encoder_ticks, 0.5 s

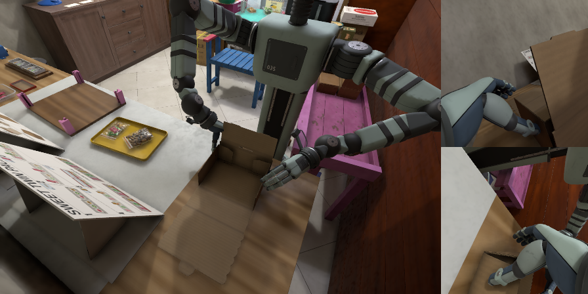R joints 122 15 18 100 -26 -34 -146, 466 -34 838, 40 45 -80, -81 58 -8, 79, tips 15 -10 103, 17 81 106, 3 81 105, -10 82 102. L joints 85 65 61 122 -25 27 -78, 528 137 882, 46 -58 -68, -82 2 -57, 76, tips 17 7 104, 17 -82 105, 3 -82 105, -10 -83 102. Torso joints 650. Base. Camera 911 186 1380, -60 -33 -73, -51 86 3
3438,2223,2254,3186,1747,1663,390,79,15,-10,103,17,81,106,3,81,105,-10,82,102,3010,2786,2746,3441,1764,2351,1164,76,17,7,104,17,-82,105,3,-82,105,-10,-83,102,650,0,0,2048

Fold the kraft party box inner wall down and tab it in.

3373,2318,2309,3198,1698,1724,502,63,2,14,104,17,81,106,4,81,105,-10,83,102,3000,2773,2748,3448,1747,2380,1169,62,32,-2,104,17,-81,105,3,-82,105,-10,-82,102,650,0,0,2048
